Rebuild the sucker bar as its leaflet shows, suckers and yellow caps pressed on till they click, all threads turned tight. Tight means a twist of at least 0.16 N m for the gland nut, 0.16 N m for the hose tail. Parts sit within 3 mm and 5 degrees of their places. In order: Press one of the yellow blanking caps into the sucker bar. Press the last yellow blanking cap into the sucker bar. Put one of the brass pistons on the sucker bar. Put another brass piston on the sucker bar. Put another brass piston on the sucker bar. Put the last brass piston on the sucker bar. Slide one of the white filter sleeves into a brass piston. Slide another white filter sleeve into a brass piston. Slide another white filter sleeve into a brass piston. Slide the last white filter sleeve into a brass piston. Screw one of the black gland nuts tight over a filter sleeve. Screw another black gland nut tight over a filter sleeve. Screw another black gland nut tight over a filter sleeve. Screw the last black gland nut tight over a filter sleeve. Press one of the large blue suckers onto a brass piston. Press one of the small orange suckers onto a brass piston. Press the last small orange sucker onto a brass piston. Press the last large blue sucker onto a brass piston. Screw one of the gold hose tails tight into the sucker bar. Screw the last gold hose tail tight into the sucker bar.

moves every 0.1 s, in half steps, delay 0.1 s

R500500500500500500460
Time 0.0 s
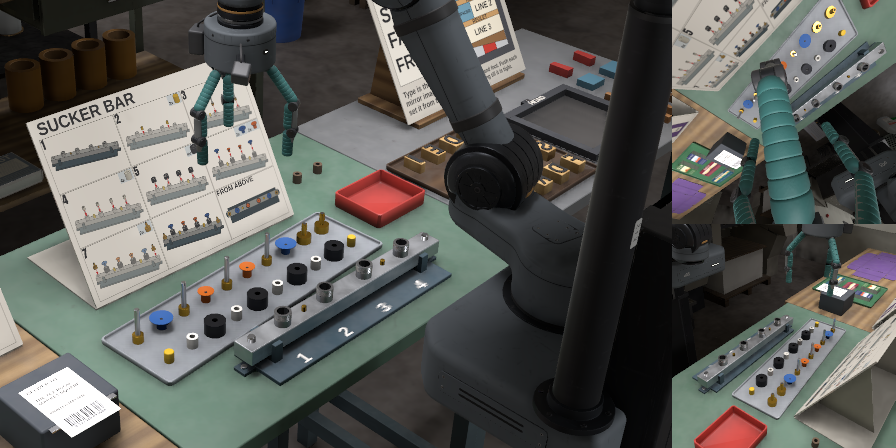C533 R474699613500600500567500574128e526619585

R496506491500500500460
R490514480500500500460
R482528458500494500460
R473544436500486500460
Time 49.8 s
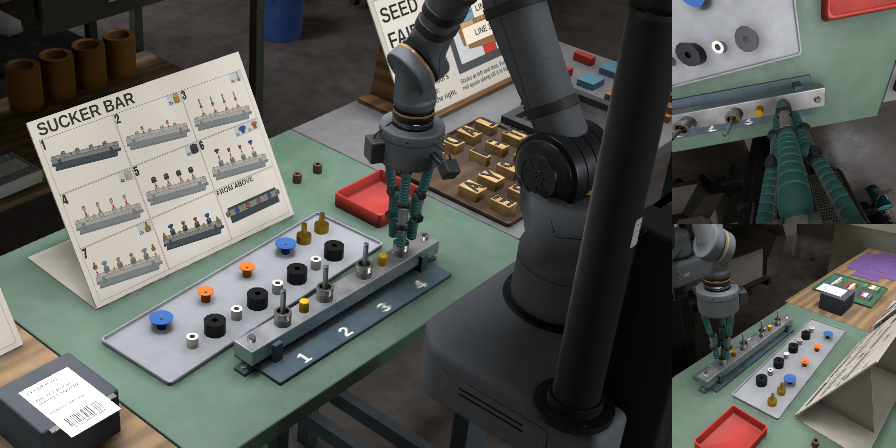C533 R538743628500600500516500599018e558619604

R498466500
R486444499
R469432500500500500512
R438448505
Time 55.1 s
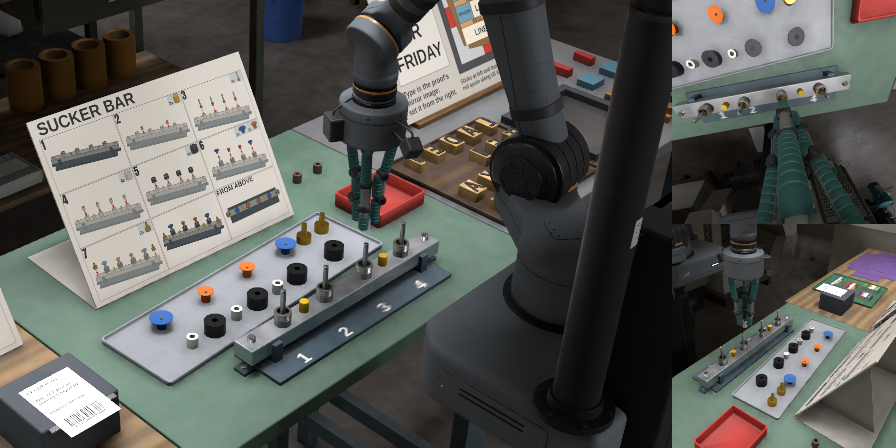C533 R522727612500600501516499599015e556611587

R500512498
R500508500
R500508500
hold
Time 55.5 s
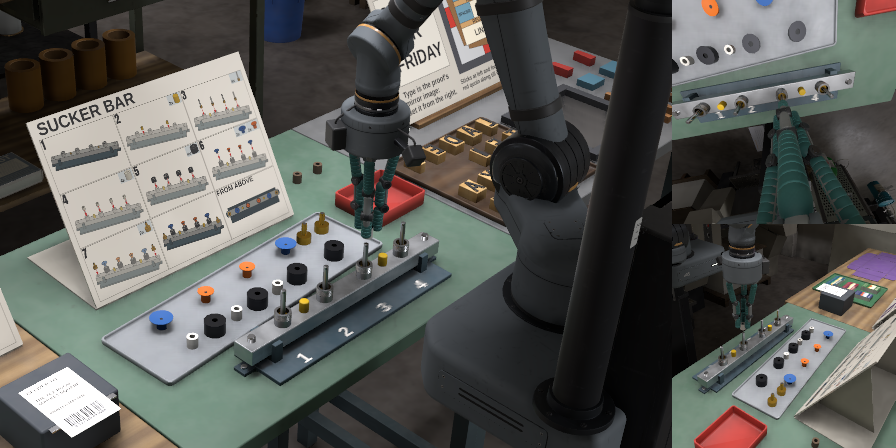C533 R523730611500600500516500599015e555612588

hold
hold
R500506500
R500512500
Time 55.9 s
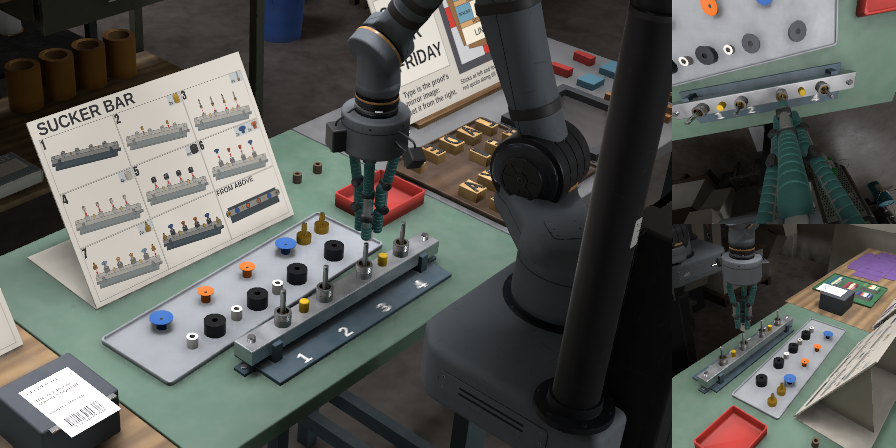C533 R523730611500600500516500599015e555612588

R500514500
R500516500
R498522500
R498530500
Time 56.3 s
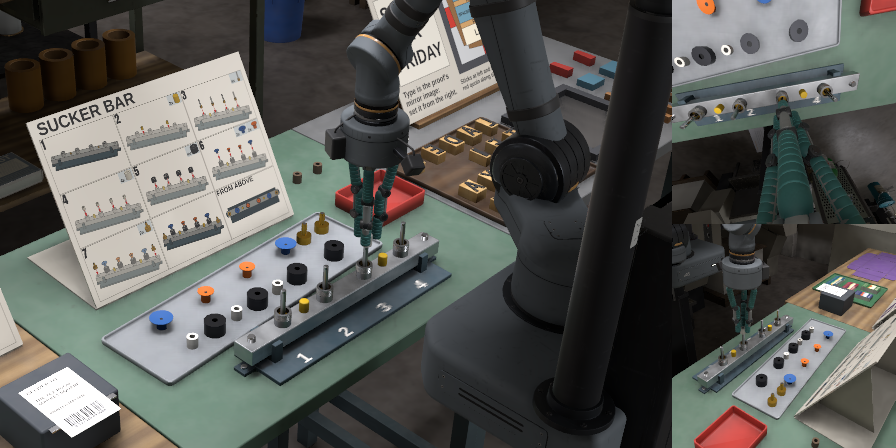C533 R523734611500600500516500599015e553613590

R500536500
R500534500
R500526500
R500518500
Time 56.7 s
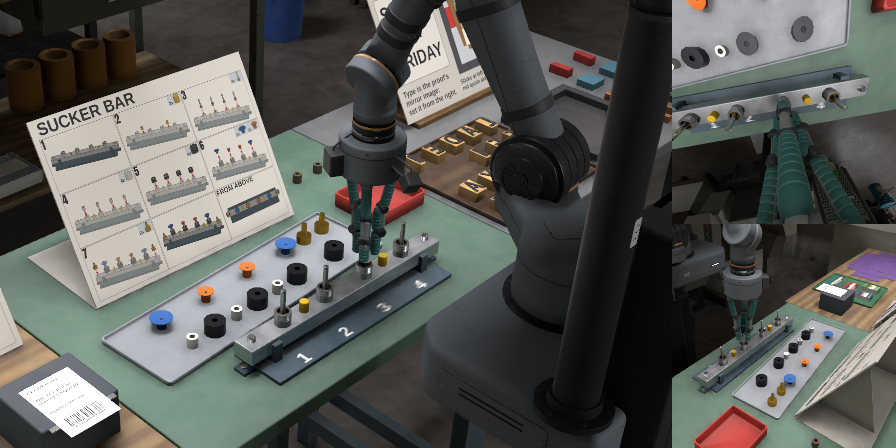C533 R523740611500600500516500599015e547616593

R500510500
hold
hold
R500504500
R500508500
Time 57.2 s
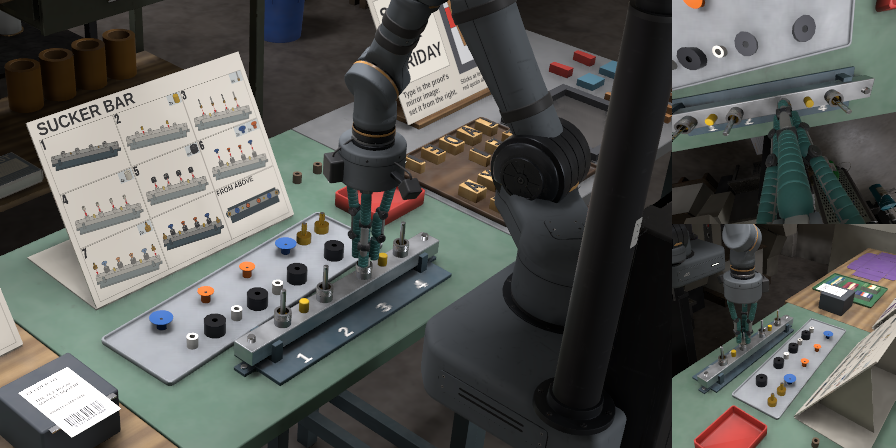C533 R523743611500600500516500599015e546617594

hold
R500502500500500500512
hold
hold
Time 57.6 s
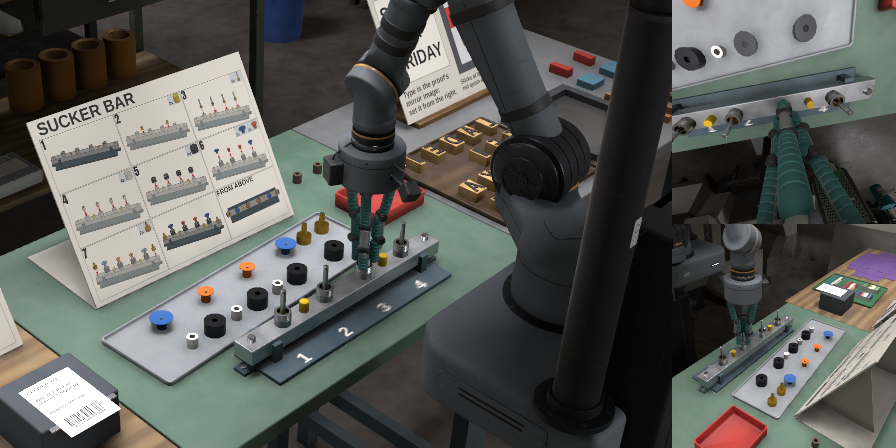C533 R523744611500600500516500599015e545618595

hold
hold
hold
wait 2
R500484500
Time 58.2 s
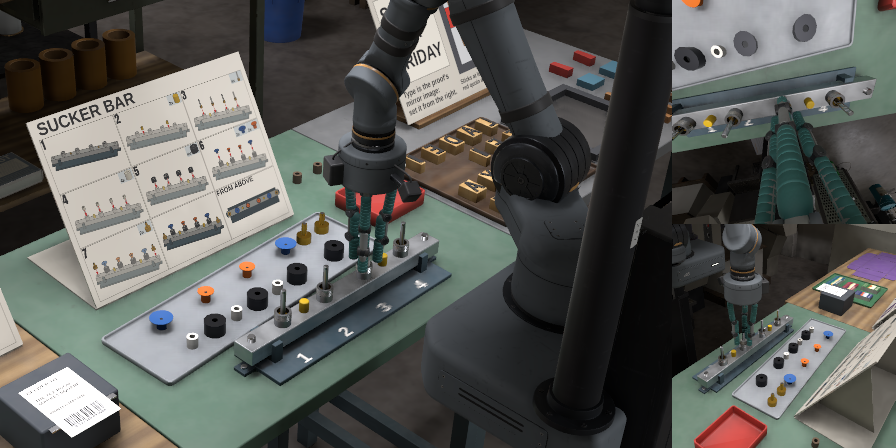C533 R523744611500600500516500599027e545618595

R498464500
R487444495
R470436488500500500503
R439452476
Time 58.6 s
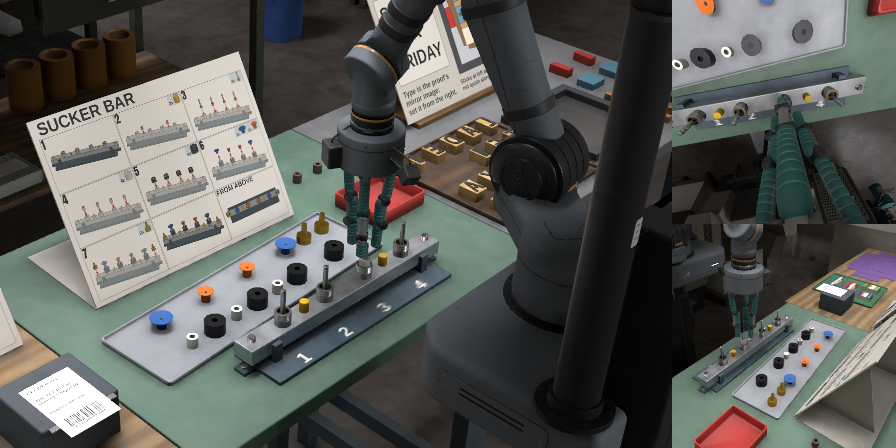C533 R521735611500600500516500599027e549615591

R413478465e457508480
R398496460
R398502460
R400510461
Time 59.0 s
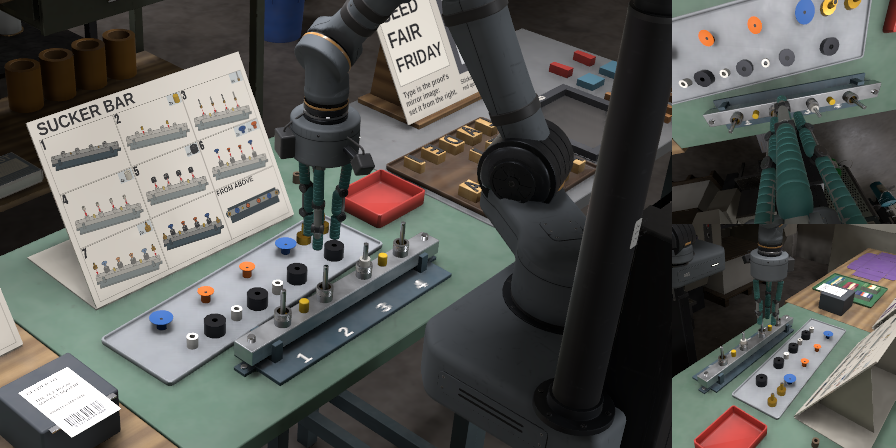C533 R502730604500600500516500599030e542615586

R404522461
R409540464
R418558470
R439576478
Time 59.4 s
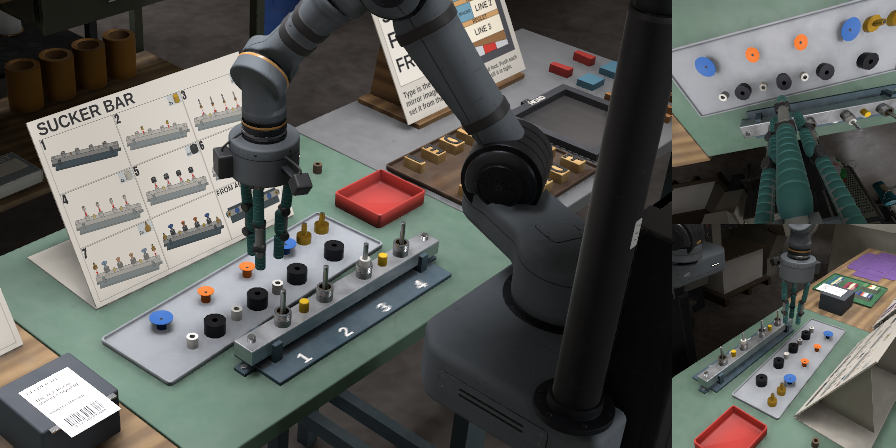C533 R482737596501600500516500599030e524621583

R462584487
R483570493
R494546499
R500522500
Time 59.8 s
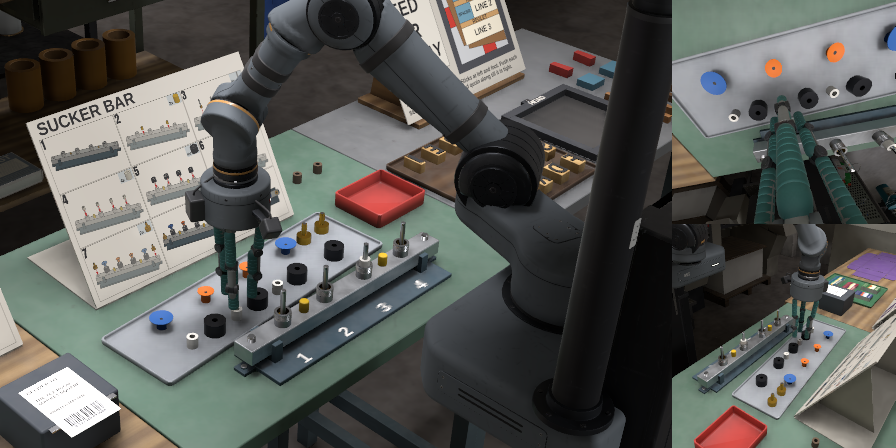C533 R474752594501600500516500599030e510632583

R502508500
hold
hold
hold
R500508502
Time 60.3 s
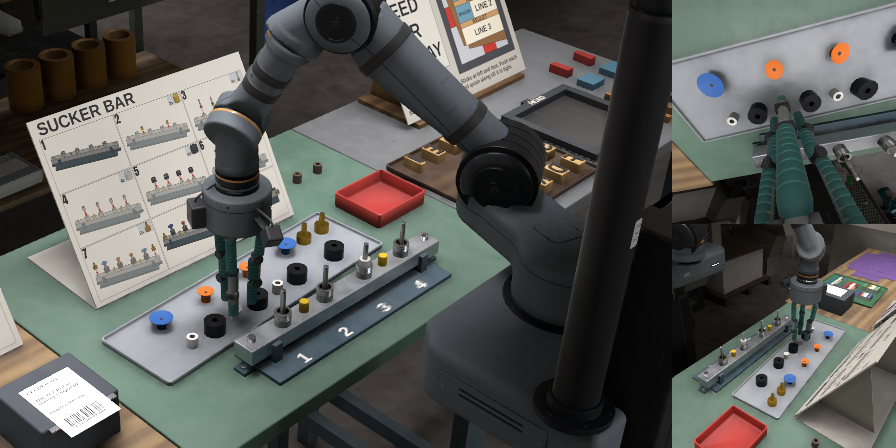C533 R474754594500600500516500599030e509634584

R500518502
R500520502
R500516502
R500508500
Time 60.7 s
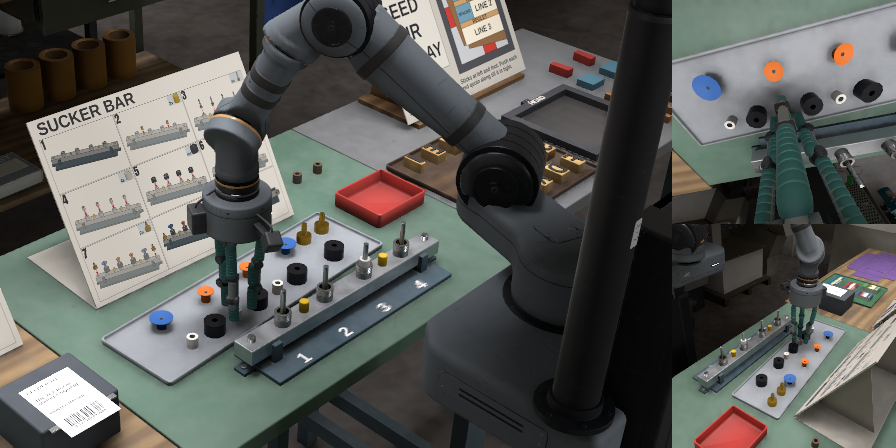C533 R474757594500600500516500599030e508635584

hold
hold
R500500500500500500479
R500502500
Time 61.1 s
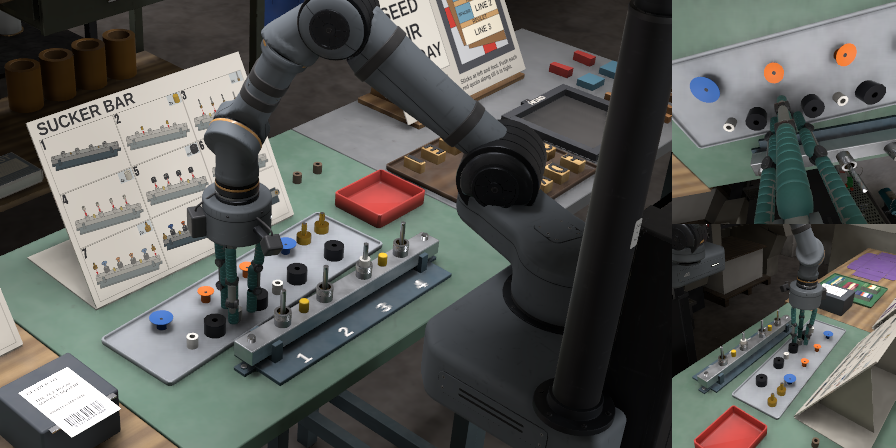C533 R474758594500600500516500599030e507636584

hold
hold
hold
hold
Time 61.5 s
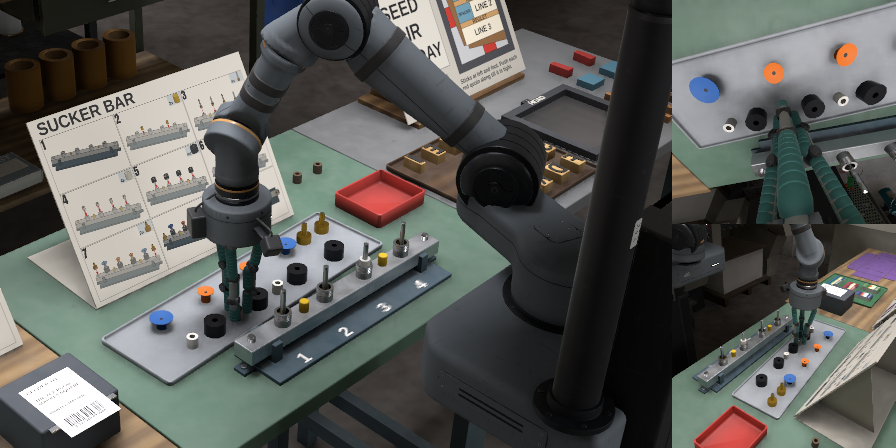C533 R474758594500600500516500599016e507636584

hold
R500500500500500500504
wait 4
R500482500
R500458500
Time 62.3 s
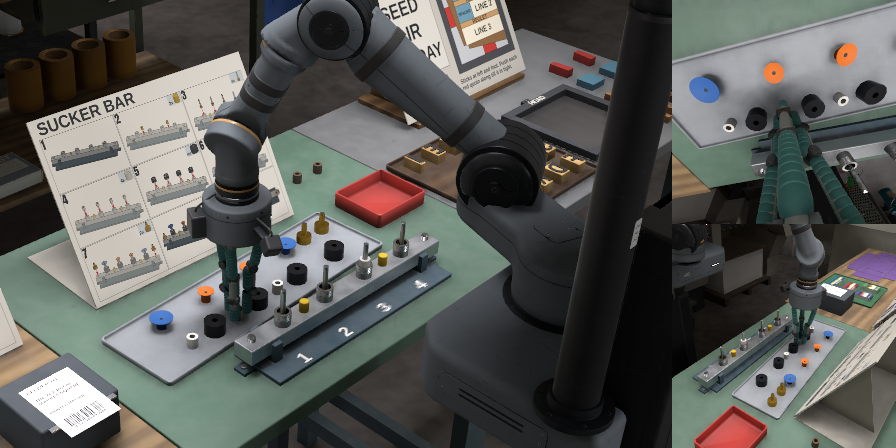C533 R474758594500600500516500599015e507636584

R505428497
R509406494
R517396487
R524400478
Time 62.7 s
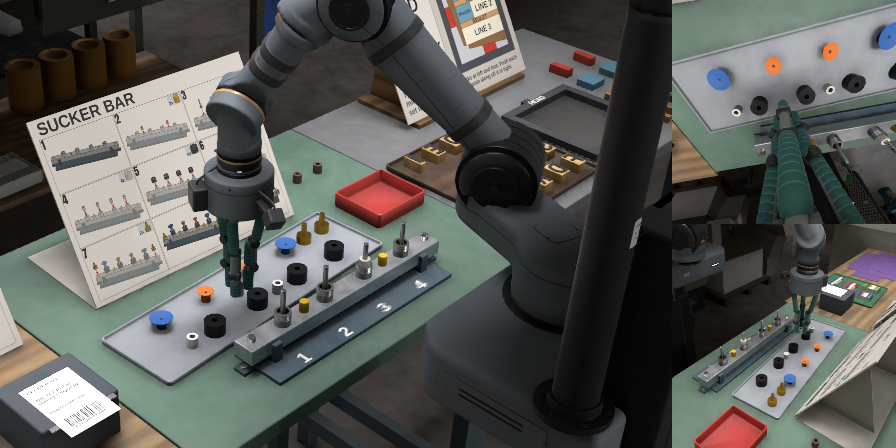C533 R475744593499600500516500599015e515627582

R535422468
R544444460
R556472452
R561494448
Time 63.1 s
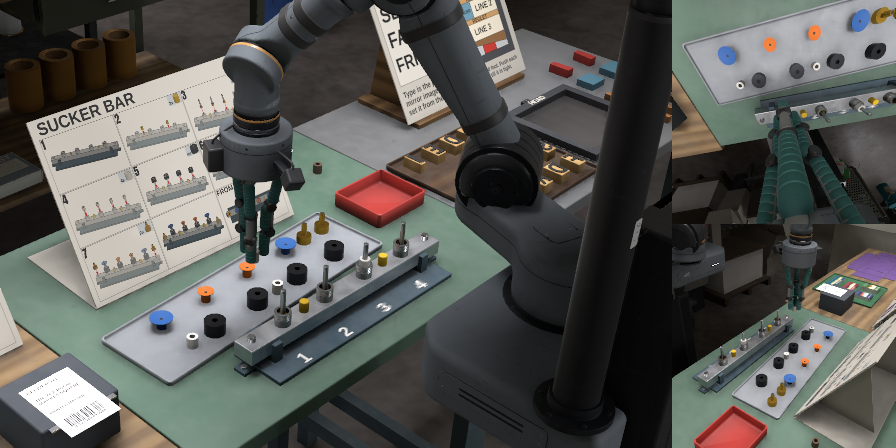C533 R482727587499600501516500599015e528616576

R548512460
R529520475
R512520488
R503514496
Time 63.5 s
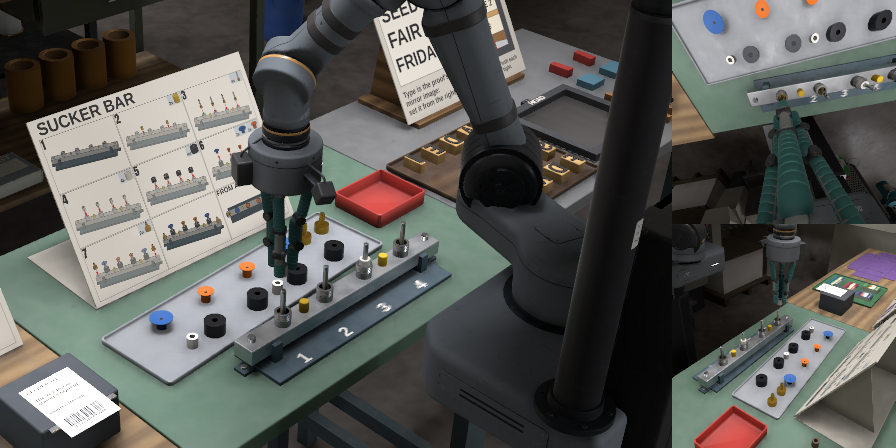C533 R492728579500600500516500599015e534613572

R500510500
R500508500
R500506500
hold
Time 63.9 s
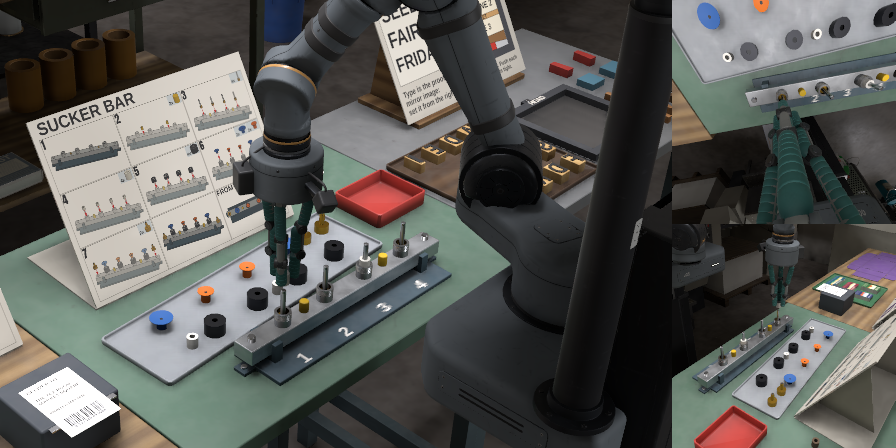C533 R492730578500600500516500599015e532614572

hold
hold
R500506500
R500512500
R500514500
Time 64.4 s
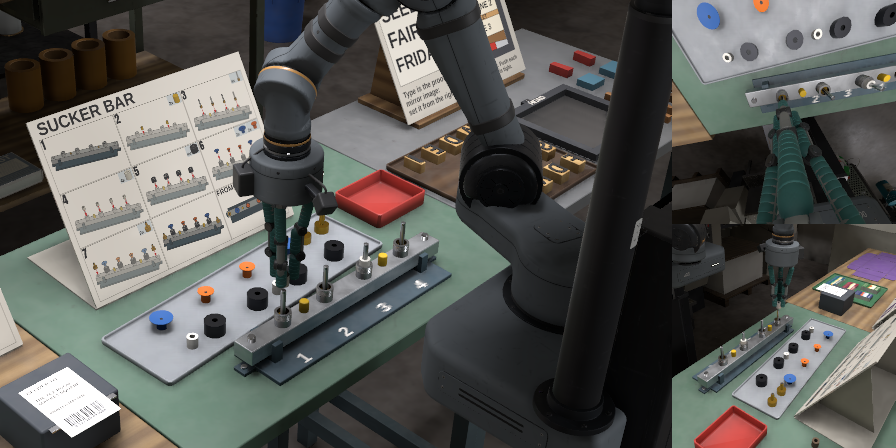C533 R492731578500600500516500599015e532614573

R500514500
R502522500
R500530500
R500536500
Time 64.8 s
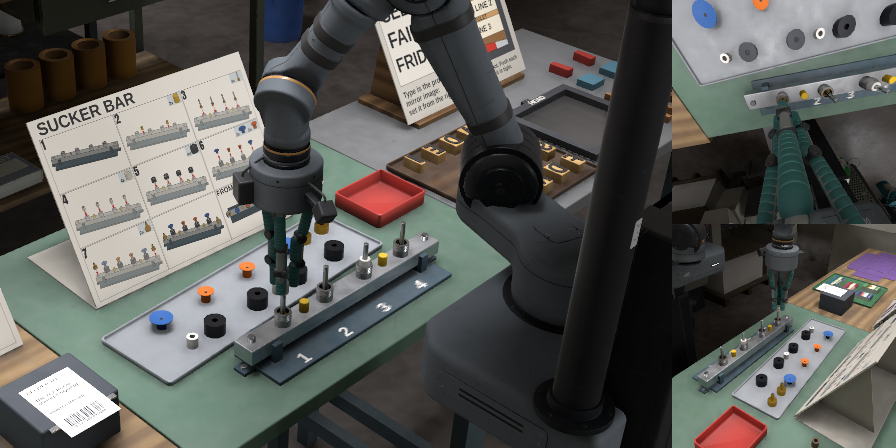C533 R492735578500600500516500599015e529616573

R500534500
R500526500
R500518500
R500510500
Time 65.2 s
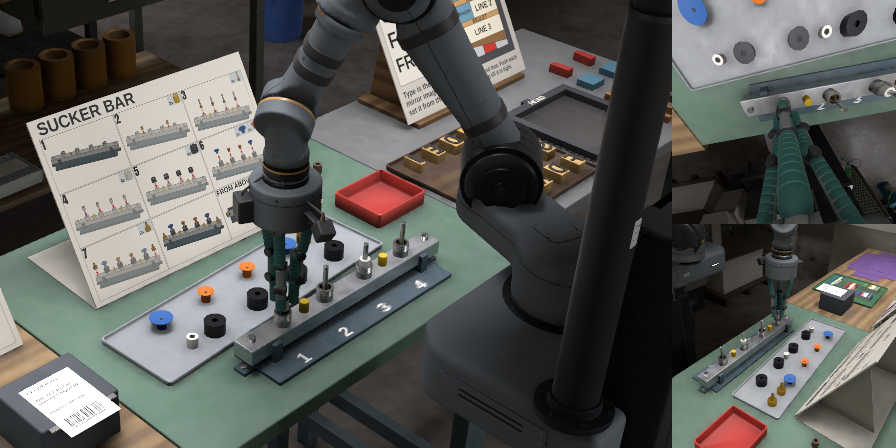C533 R492742578500600500516500599015e524619574

hold
hold
hold
R500504500
R500508500
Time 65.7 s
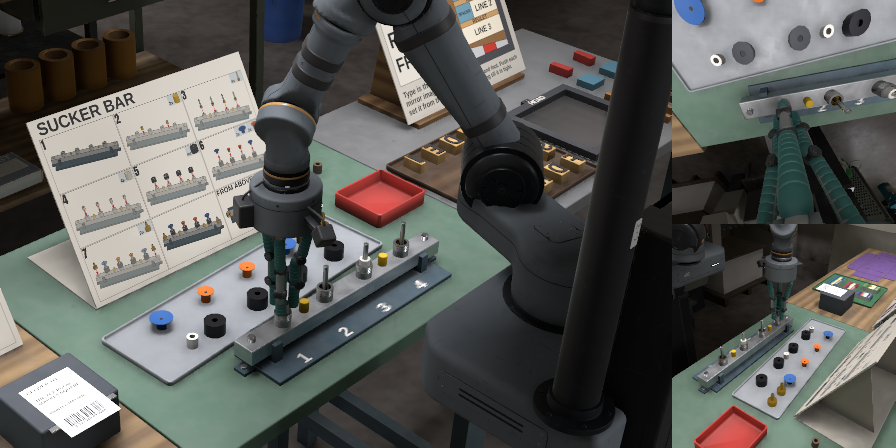C533 R492743578500600500516500599015e523619574

hold
R500502500500500500512
hold
hold
hold
